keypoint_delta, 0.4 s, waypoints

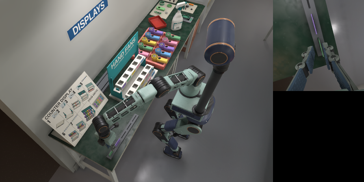R -159 1179 440, 7 100 -4, 87 -8 -49, 23. Base. Camera 1266, 0 81 59, 100 0 0

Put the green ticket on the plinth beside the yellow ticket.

R513525485487497508478505513 B500500500
